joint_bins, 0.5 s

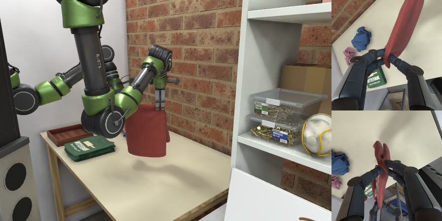R joints 24 0 127 25 -92 151, 464 -340 312, 3 1 -100, -97 -24 -3, 0, tips 0 -14 144, 12 3 146, -12 3 146. L joints -46 20 101 24 -111 64, 463 -189 311, 48 -21 -85, -86 -31 -41, 2, tips 0 10 144, 12 -10 146, -12 -8 146. Torso joints 789. Base. Camera -552 -565 587, 95 18 -27, 19 -98 0

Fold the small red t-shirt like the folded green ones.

131 107 151 105 134 154 0 128 128 128 128 128 128 128 128 128 113 119 136 93 131 90 0 128 128 128 128 128 128 128 128 128 128 128 128 128
